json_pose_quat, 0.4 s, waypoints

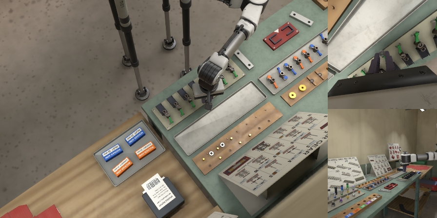R 677 -9 913, 0 0 -100, -23 -97 0, 16. Base. Camera 1161 -326 2236, -36 10 -93, 40 92 -5
{"arm": {"position": [0.677, -0.009, 0.913], "rotation": [0.001, -0.993, 0.114, -0.001], "gripper": 0.016}, "base": [0.000, 0.000, 0.000]}

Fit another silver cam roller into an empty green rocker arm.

{"arm": {"position": [0.594, -0.066, 0.909], "rotation": [0.000, -0.999, -0.049, 0.007], "gripper": 0.013}, "base": [-0.001, 0.000, 0.000]}
